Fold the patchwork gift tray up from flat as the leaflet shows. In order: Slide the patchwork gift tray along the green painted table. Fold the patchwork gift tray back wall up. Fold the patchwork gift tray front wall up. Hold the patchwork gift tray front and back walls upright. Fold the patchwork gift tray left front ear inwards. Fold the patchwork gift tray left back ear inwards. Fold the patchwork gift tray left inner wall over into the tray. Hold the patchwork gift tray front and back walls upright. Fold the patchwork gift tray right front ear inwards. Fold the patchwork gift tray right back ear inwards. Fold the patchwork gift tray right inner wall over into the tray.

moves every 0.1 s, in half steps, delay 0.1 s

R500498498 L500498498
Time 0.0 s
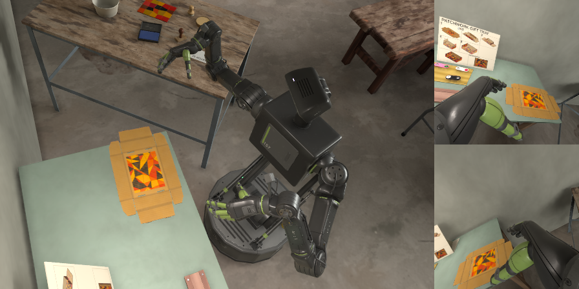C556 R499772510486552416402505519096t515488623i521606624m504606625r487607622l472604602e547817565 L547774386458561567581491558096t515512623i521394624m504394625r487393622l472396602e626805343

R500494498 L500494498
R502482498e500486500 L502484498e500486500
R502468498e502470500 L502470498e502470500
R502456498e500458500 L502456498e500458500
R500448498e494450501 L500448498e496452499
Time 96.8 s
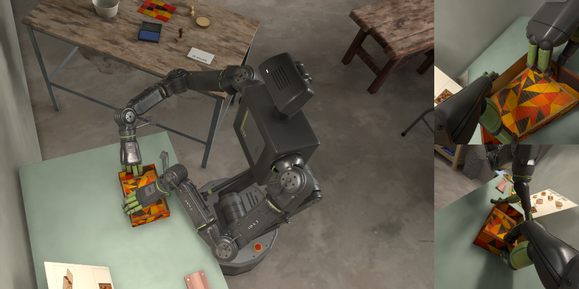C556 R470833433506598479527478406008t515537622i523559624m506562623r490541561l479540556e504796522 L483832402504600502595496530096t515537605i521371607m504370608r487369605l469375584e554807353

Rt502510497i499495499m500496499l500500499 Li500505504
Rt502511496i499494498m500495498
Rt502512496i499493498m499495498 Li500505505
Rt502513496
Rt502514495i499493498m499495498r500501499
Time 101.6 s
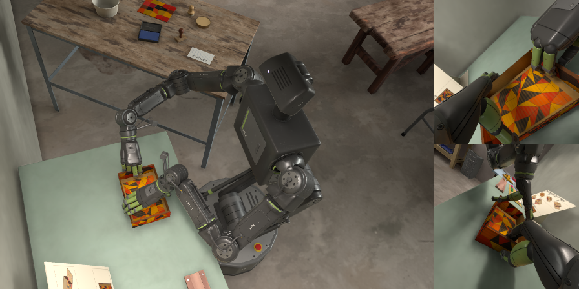C556 R469836433503597476527476407005t515538624i524558625m506560625r491540556l479541553e506798523 L483832401503600502595496531096t515536606i521370607m504370608r487369605l469375584e554807353

Rr499501506
hold
Rl501500501 Li502509506
Rr500501505l501500501
Lt500500501i501493492m500505507r497502504
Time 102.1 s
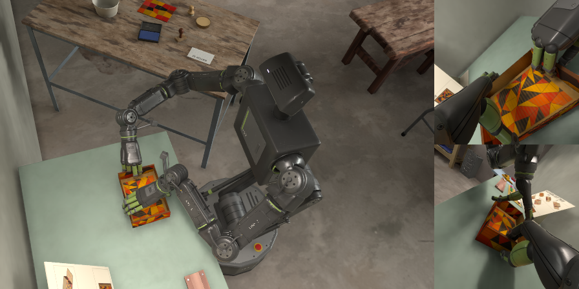C556 R469836433503597475527475407006t515538624i524558625m506561625r490539558l478540556e506798523 L483832401503600502595496531096t515537606i521370607m504370608r487369605l469375584e554807353

Rr500501505 Lt500500501i503492492m500504507r496498501
Rl500500501 Lt500499500i507487488m500502505r497497500
Lt501500500i505487487m501502505r498494497
Li501493493r499494497
Li498499499m502502505r499495496
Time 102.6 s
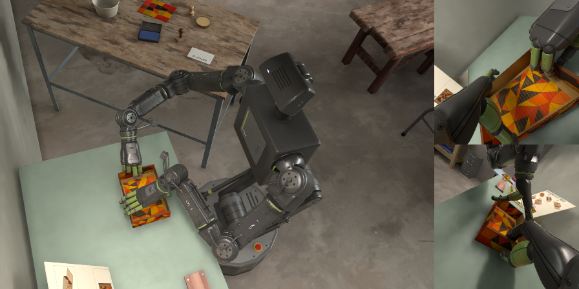C556 R469836433503597475527475407006t515538624i524557625m506560625r490540561l478539558e506798523 L483832402504600502595496530096t514537605i527357594m504370614r483365605l469375584e554807353

Li498502503m502499502r500494496
hold
hold
hold
R505518497t500499500r500500502
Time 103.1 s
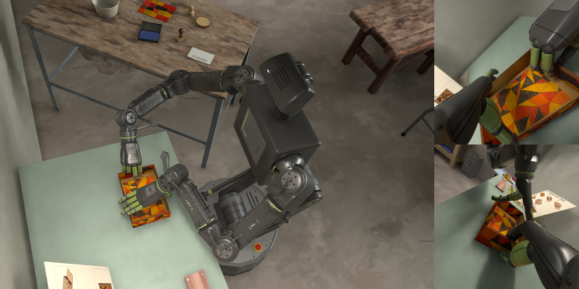C556 R469836433503597476527476407006t515538624i524557625m506560625r490540561l478540558e505798523 L483832401503600502595496530096t514537606i525356594m505367616r483357600l469375584e554807353

R505502497t500492501i501507501m500507501
R506492496t500480501i500518501m500517501r500500502l501500501
R506484496t500474500i500525500m500523500r500500502
R504468495i499520499r500500502 L503508497
R501454496t500488499r500500502l500500501 L503494499
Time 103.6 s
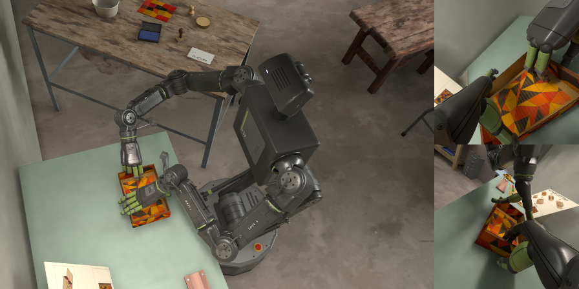C556 R471834432506597479527478406046t515517625i524577626m506579626r490540563l479539559e505797522 L483832401504600502595495530096t515537606i525356594m506367616r483357600l469375584e554807353

R501434498r500500502 L501466498
R503416503498500499500i500501500r500500502e484464509 L503434499i500501500m497486490r499498497
R508412513490504499500 L511416499497498509500i500501501m497486490
R513420525480510497500 L520416498494498517500i501500502m498489493
R519432536474516495500 L530426491492498523500i501501503m500496498e497480478
